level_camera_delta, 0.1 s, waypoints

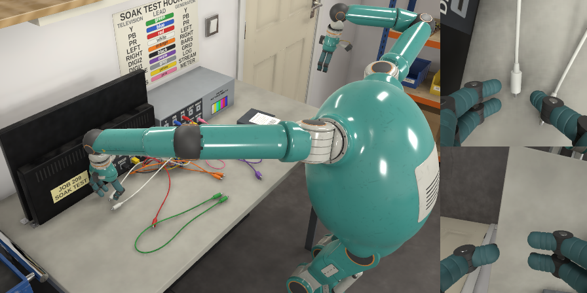R 428 733 1602, -9 99 5, -42 1 -91, 26, tips 0 -22 130, 12 21 131, -12 21 130. L -350 902 1025, -3 98 20, 90 11 -42, 30, tips 0 26 145, 12 -21 147, -12 -21 147. Base. Camera 1785, 0 57 82, 100 -1 0

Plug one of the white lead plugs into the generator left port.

R500500500500500500501t500500500i500500500m500500500 L503468496500500500497t500497501i500500500m500500500 B499499499
